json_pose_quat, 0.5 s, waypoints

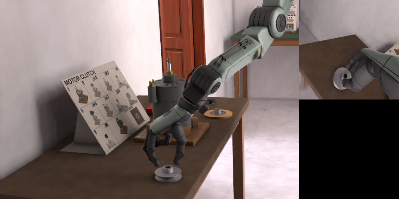R 256 657 57, 0 0 -100, 82 57 0, 38, tips 20 28 149, 30 84 150, 8 85 150, -13 49 79. Camera -480 1599 539, 62 -75 -24, -78 -63 -7
{"arm": {"position": [0.256, 0.657, 0.057], "rotation": [0.000, -0.466, -0.885, -0.002], "gripper": 0.038, "thumb": [0.020, 0.028, 0.149], "index": [0.030, 0.084, 0.150], "middle": [0.008, 0.085, 0.150], "ring": [-0.013, 0.049, 0.079]}}

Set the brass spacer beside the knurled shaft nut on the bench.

{"arm": {"position": [0.333, 0.540, 0.180], "rotation": [0.001, -0.466, -0.885, -0.001], "gripper": 0.037, "thumb": [0.020, 0.029, 0.149], "middle": [0.008, 0.084, 0.149]}}
